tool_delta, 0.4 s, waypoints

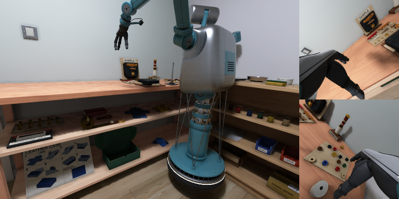R 473 -20 1580, 0 100 0, -67 0 74, 72, tips 15 -12 123, 16 106 124, 6 44 74. L -184 -101 937, 0 100 0, 67 0 -75, 96, tips 15 12 123, 21 -106 124, 4 -106 125. Base. Camera 996, 1 24 97, 100 -5 0

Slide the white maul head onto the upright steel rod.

R499491512502506495486t500510502i500490502m500500500 L500500501500500500500 B500500500
